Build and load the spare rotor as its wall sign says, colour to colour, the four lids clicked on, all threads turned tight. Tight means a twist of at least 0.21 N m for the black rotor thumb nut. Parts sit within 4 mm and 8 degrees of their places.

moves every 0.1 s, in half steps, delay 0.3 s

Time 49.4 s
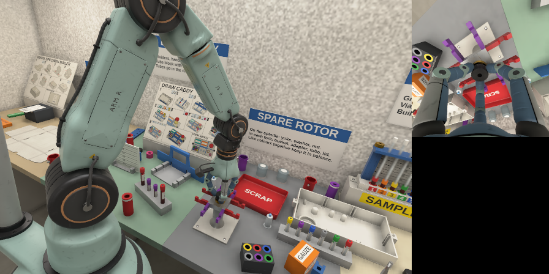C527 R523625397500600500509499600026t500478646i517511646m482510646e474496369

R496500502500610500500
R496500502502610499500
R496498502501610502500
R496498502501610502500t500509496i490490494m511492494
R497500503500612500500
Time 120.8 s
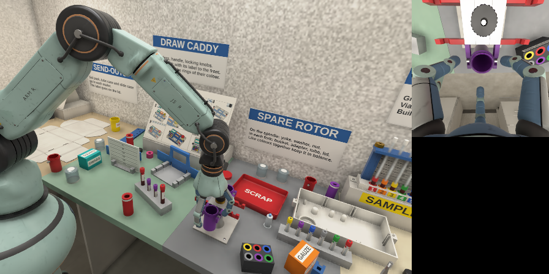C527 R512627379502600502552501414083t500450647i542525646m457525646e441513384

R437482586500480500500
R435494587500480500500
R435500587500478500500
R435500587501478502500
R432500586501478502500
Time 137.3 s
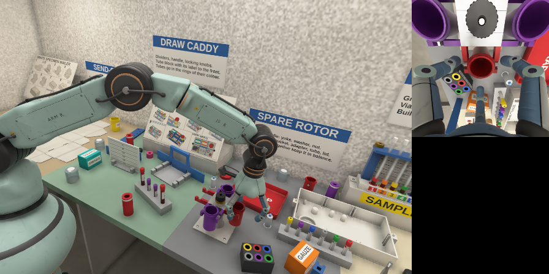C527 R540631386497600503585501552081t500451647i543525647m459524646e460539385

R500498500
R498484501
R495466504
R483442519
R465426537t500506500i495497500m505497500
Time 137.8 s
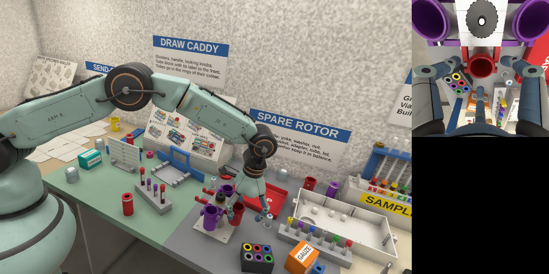C527 R540631386497600503585501552081t500451647i543525647m459524646e460539385

R445438555t500512500i490494500m510494500
R431462569t500512500i490494500m510494500
R425482576500498500500t500511500i489494500m510494500
R423492579t500503499i496497499m504498499
R423498579t500507498i491495497m509495498
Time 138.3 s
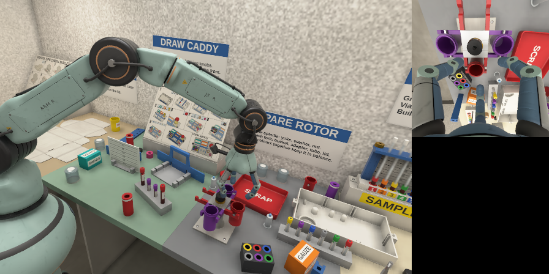C527 R530616395497600503585501552066t500460647i537521647m465520647e452526389

R423500579t500502500i497498499m502499500
R423500579500500500500t500506499i493496498m506497499
R423500579t500500501i500500501m500500501
R422498582t500504499i494497499m506497498
R424498581t500498501i503502502m497502501
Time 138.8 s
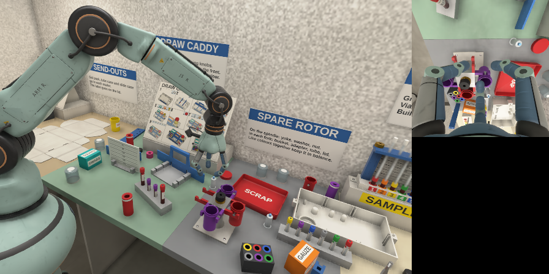C527 R510615417498600502585501553045t500469646i526515645m474515646e437513399

R423500579m497502501
R423500579500498500500i504502501
R421500580
R423500579
R423500579
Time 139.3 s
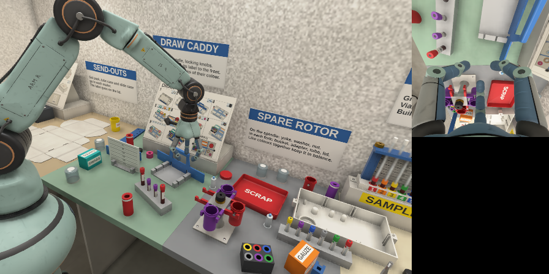C527 R491615436498600502585500553043t500470646i526515646m474515646e425506407

R424500578
R423500579500500500500
R423498579
R423500579
R423500579
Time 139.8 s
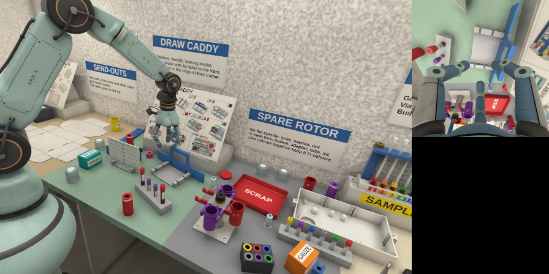C527 R468615460499600501585500553046t500469647i527516646m473516646e414503414

R423500579
R424500577
R423500579500498500500
R423500579
R423500579
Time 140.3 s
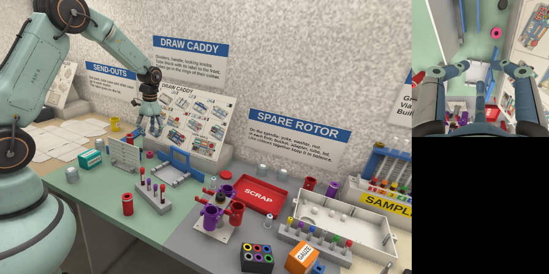C527 R447615482499600500585500553046t500469647i527516646m473516646e406504422

R423502579
R425514576
R427528575
R441554562
R457572545502500499500
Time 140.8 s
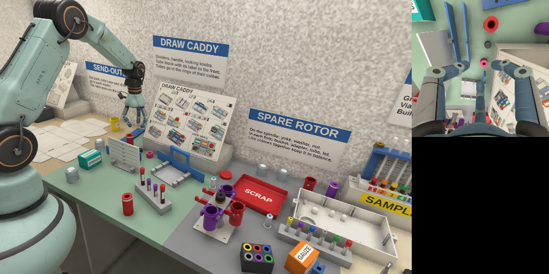C527 R426615504500600500584500554046t500469647i527516646m473516646e399508433

R477564522
R491546509
R498524501
hold
hold
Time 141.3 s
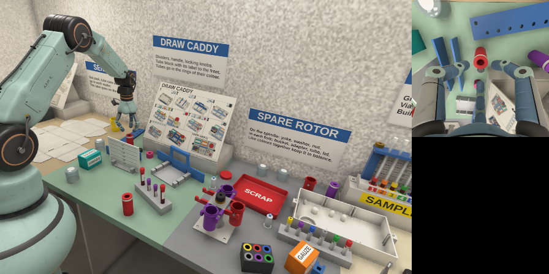C527 R415628516500600500584500554047t500469647i527516646m473516646e395518446

R500500500
R500502500
R500508500
R501516502498500501500
R501524502
R500530500
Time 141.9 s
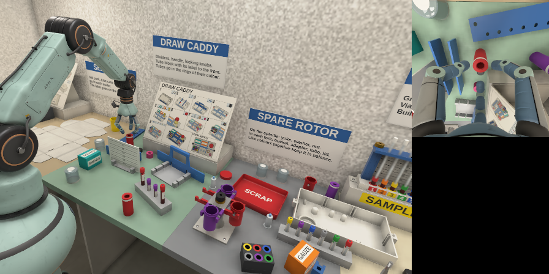C527 R414632516500600500584500554047t500469647i527516646m473516646e396520447

R500526500
R500518500
R500508500
hold
hold
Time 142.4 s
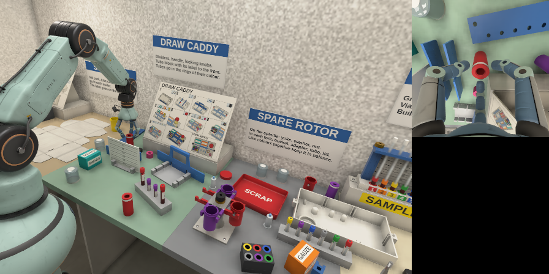C527 R415638517500600499584501554047t500469647i527516646m473516646e396523450

Rt500512500i490494500m510494500
hold
Rt500512500i490494500m510494500
Rt500501500i499499500m501499500
Rt500504498i494497497m506497497
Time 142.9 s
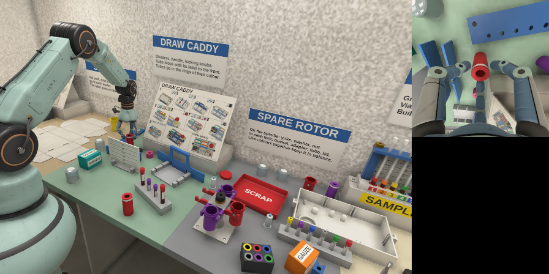C527 R415639517500600500584500554043t500471647i526515647m474515647e396524450

Rt500509495i489493494m511494494
Rt500512494i485491492m515492492
Ri486492493m514492493
hold
hold
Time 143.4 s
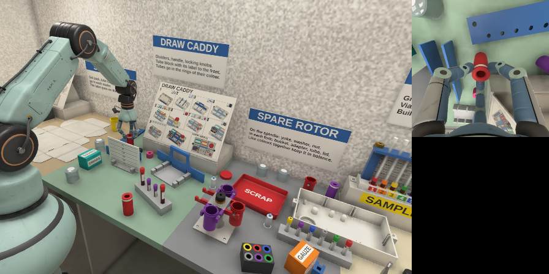C527 R414639517500600500584500554029t500478647i520512647m480511647e396524450

R500482500
R500462500
R500430500
R500406500
R504394498
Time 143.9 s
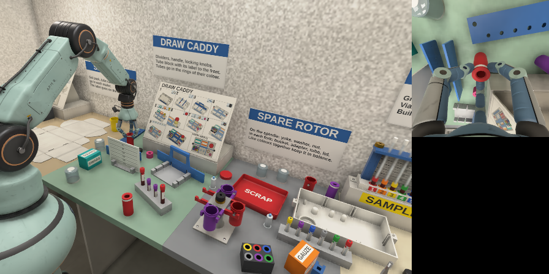C527 R415636517500600500584500554028t500479646i520512646m480511646e396523450

R507394492
R521396479
R537410462
R556434442
R568458430
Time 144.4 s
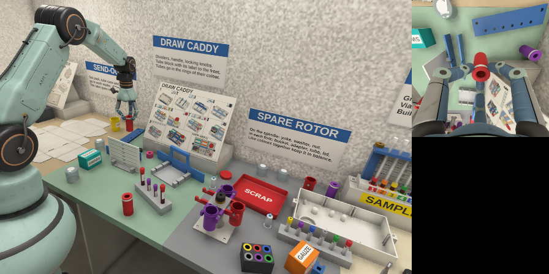C527 R415613516500600500584500554028t500479646i520512646m480511646e394513441

R575480424
R576494422
R579500420
R579500420
R578500418
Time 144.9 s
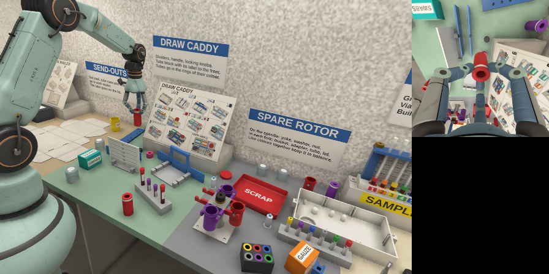C527 R432597498499600500584500554028t500479646i520512646m480511646e397503426

R578500418i487491494m514493494
R577500421
R577500421
R578500418
R576500419
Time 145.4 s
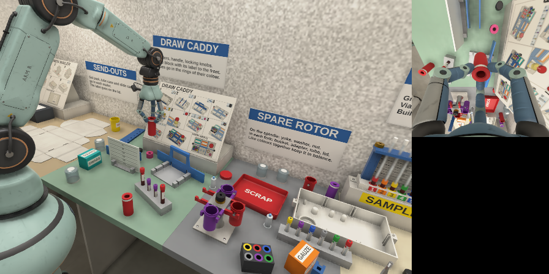C527 R451597478499600501584500554028t500479646i520512646m480511646e403499416

R577500421
R577500421
R579500420
R577500421498500496500
R576500422
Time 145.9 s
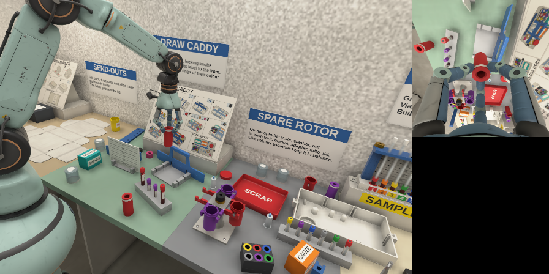C527 R474597454499600501584500554028t500479646i520511647m481512646e409498409

R576500419
R577500421
R577500421
R576500419
R578500418
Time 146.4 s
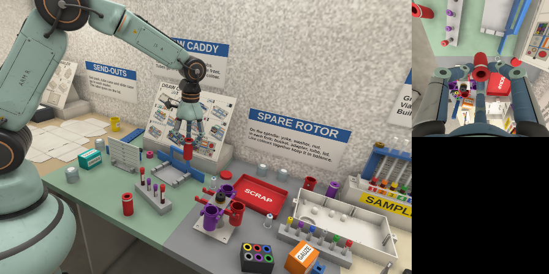C527 R495597432500600500584500554028t500479646i520511647m481512646e419501403

R577500421
R579502420
R577504421
R574506422
R571518426
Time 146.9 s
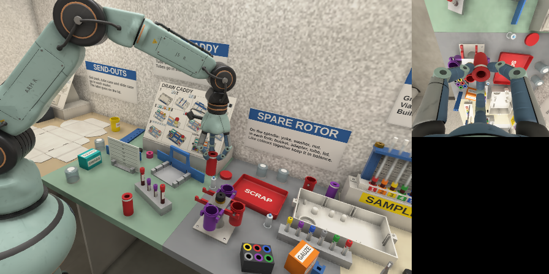C527 R515597410500600500584499554028t500479646i520511647m481512646e432508397

R566532433t500510496i486491493
R544538457
R521536479
R504520494
hold
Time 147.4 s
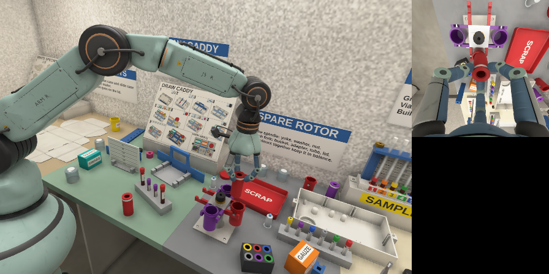C527 R534602390500600500584500554028t500479646i520511647m481512646e448521388

hold
hold
R500502500m513492494
R500504500
R500506500
R500508500
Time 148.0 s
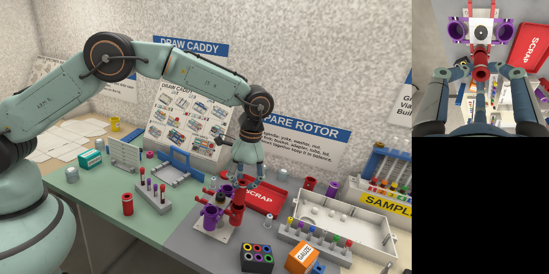C527 R535606388501600500584499554028t500479646i520511647m481512646e450524387

R500510500
R500510500
R499510498
R499510498
R500510500
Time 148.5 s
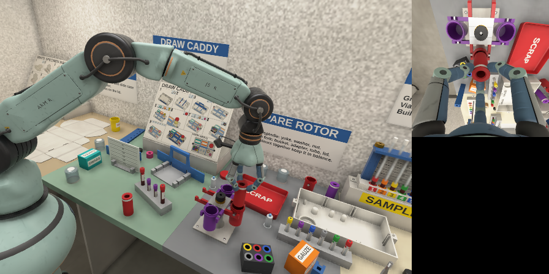C527 R535608388501600500584499554028t500479646i520511646m480511646e451524387

R500510500
R500508500
hold
hold
hold
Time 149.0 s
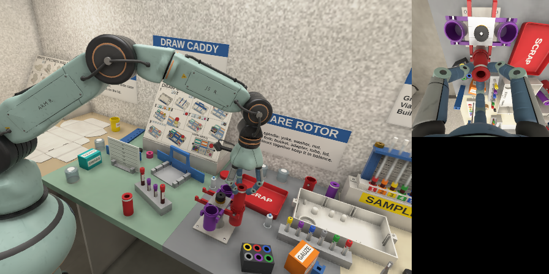C527 R535610388501600500584499554028t500479646i520511646m480511646e451525387

R498512501
R498526501
R500538500
R500544500501500497500
R500544500
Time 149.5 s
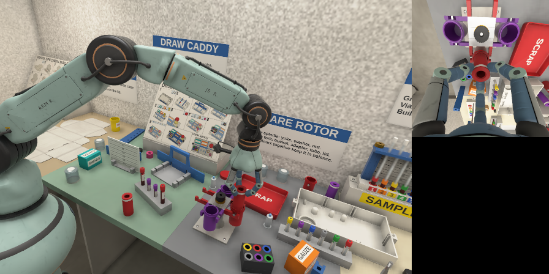C527 R535613388501600500584499554028t500479646i520511646m480511646e452525387

R500540500
R498530501
R498520501t500508497i489493495m510494495
Rt500503499i496498499m503498499
Rt500499500i501501500m499501500
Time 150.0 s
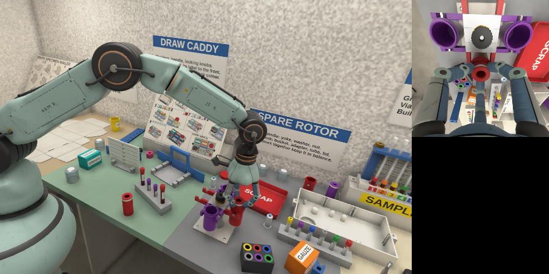C527 R535623388502600500584498554028t500479646i520511646m480511646e454528388

Rt500497500i503501500m497502500
Rt500495500i504502500m496502500
Rt500492500i506503500m494503500
Rt500493500m494503500
Rt500497500i502501500m497502500
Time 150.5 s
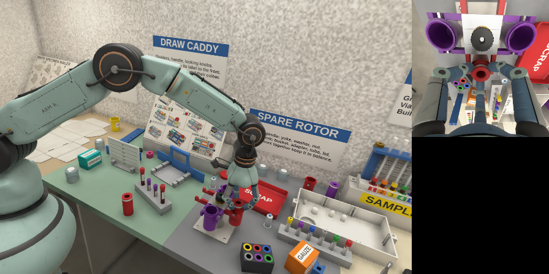C527 R535626388502600500584498554033t500476647i522513647m478512646e454529388

Rm500501500
Rm501500500
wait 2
R500484500t500499500i501501500m499500500
R500464500
R502434499
R502408499
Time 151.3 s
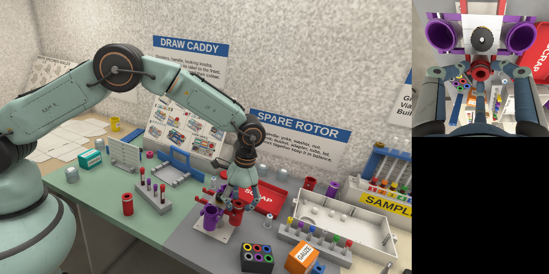C527 R535626388502600500584498554045t500470647i526515647m474515646e454529388

R500396500
R500392500
R502392499
R502392499
R499392503
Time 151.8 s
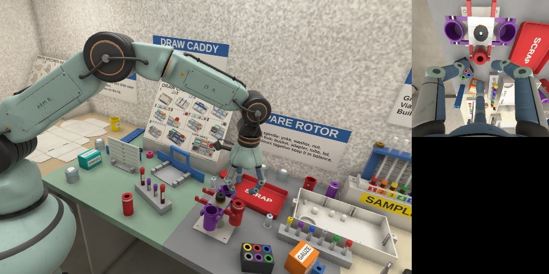C527 R535607388502600501584498554047t500469647i527516647m473515646e450523387

R493398512501498502500
R478416537502494499500
R461442563504490498500
R449466582503486496500
R444488591505484496500
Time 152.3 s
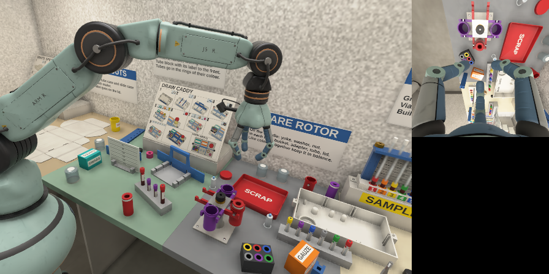C527 R535577389502600501584498555047t500469647i527516647m473515646e447519387

R444498591505484497500
R443500594505484497500
R443500594505486496500
R442500592506486495500
R442500592506484495500
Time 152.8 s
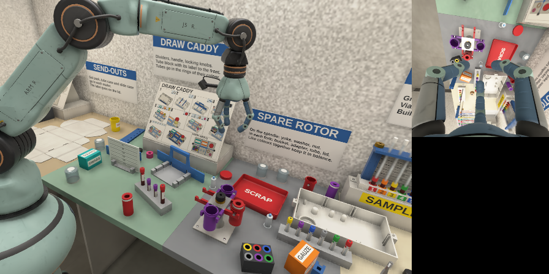C527 R522569411505600504576493564047t500469647i527516647m473515646e433508394

R444498591505484496500
R444498591505486496500
R444500591505486496500
R444500591505484496500
R442498592505484496500
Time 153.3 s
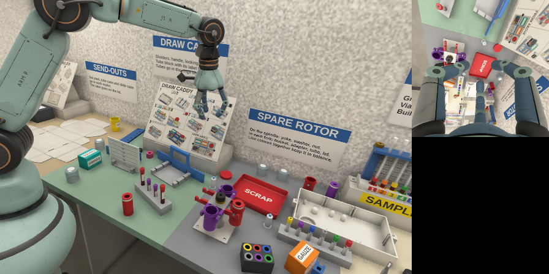C527 R507569436509599509566487574047t500469647i527516647m473515646e420501401

R442500592504484494500
R442500592504484494500
R443498594506486495500
R443500594506486495500
R444500591504486494500
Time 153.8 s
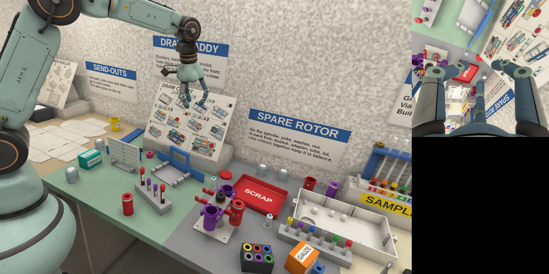C527 R493569459512598513555482581047t500469647i527516647m473515646e411498406

R442500592504484494500
R442500592504484494500
R444500591504486494500
R444500591504486494500
R442500592504484494500
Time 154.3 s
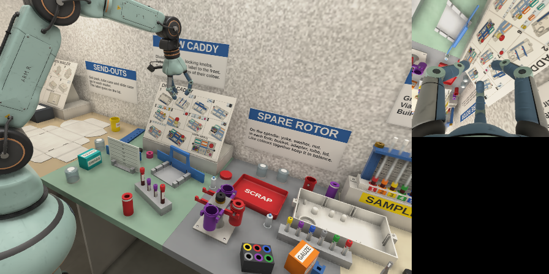C527 R476569487516597519541476588047t500469647i527516647m473515646e406499413

R442500592503484492500
R442500592505486491500
R442500592505486493500
R443500594504486494500
R444500591503486492500
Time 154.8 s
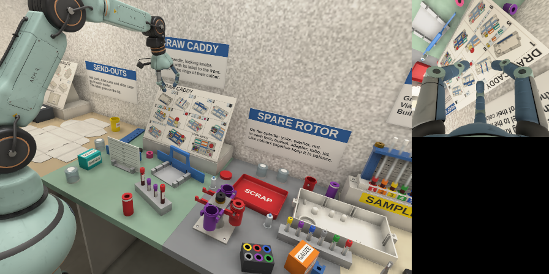C527 R463569510519595523528472592047t500469647i527516647m473515646e403503424

R442502592503484492500
R442506592503486492500
R447518588501486493500
R457546572497490495500
R471578550495494498500
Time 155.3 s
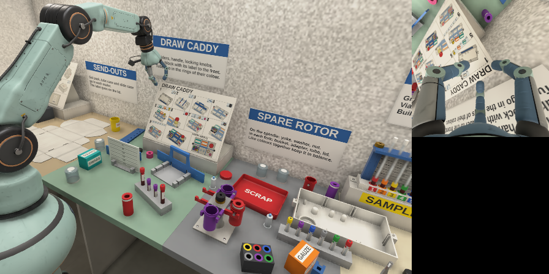C527 R448569535523593528514469594047t500469647i527516647m473515646e400513439

R485598525492496502500
R497604508490498503500
R501606502488500503500
R500608500488502503500
R500608500489502505500
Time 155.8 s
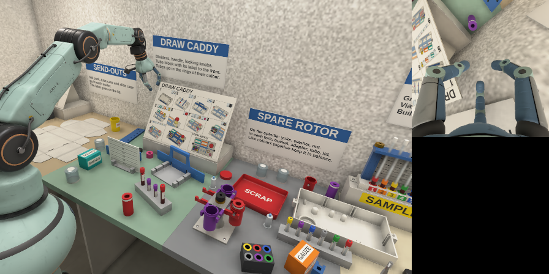C527 R436584554524594526503473596047t500469647i527516647m473515646e397529454

R500608500489500505500
R501604502488500503500
R501600502490500503500
R498576501493500503500
R500546500
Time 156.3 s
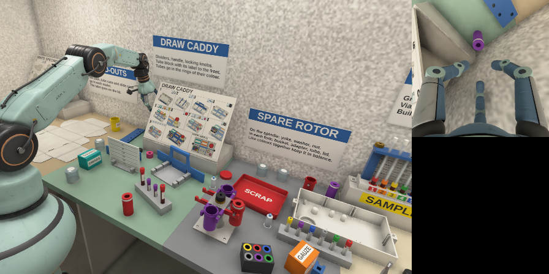C527 R436613554520597516505483598047t500469647i527516647m473515646e399542461

R500522500498500501500
hold
hold
hold
hold
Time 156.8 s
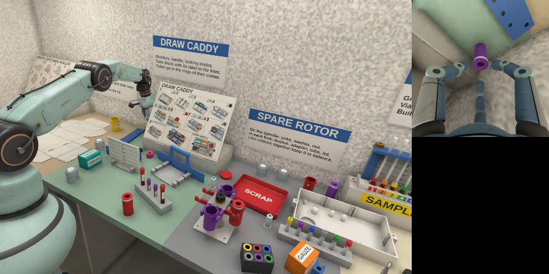C527 R436631554518598509505489599047t500469647i527516647m473515646e401555466

R503510501500502500500
R505522502
R505532502499502498500
R504536503
R501530502
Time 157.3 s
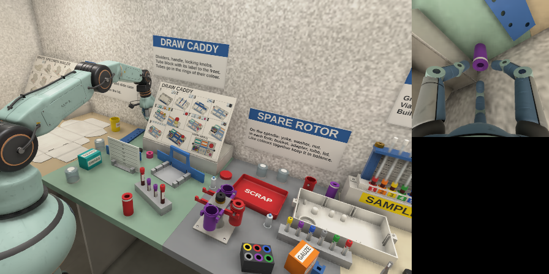C527 R436632554518598509506490599047t500469647i527516647m473515646e401556466

R500522500
R500510500
hold
hold
Rt500506500i495497500m505498500
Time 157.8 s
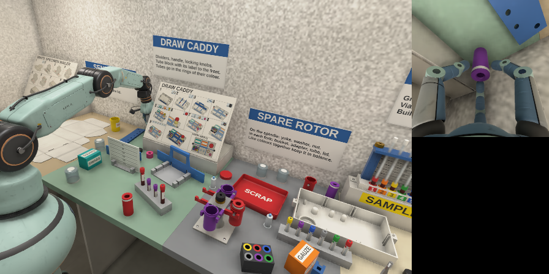C527 R437640554519598509507490599047t500469647i527516647m473515646e401561467

Rt500512500i489494500m510495500
Rt500512500i489494500m510495500
Ri490494500m510494500
Rt500502499i497497498m502498499
Rt500506496i491494494m508495495
Rt500511494i487491491m513493492
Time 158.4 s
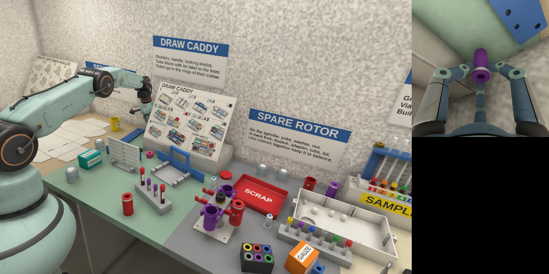C527 R437640554519598509507490599031t500478647i520513648m479512647e401561467

Ri486491492
hold
Ri487492494
hold
hold
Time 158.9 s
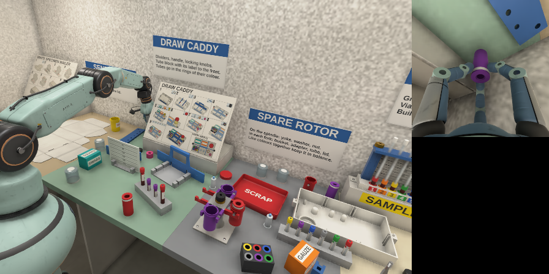C527 R437640554519598509507490599029t500478646i519511646m480511646e401561467

R500484500502500499500
R499464498504500498500
R499434498506500499500
R499410498506498499500
R500396500505498497500
R499392498507500497500
R500392500508500498500
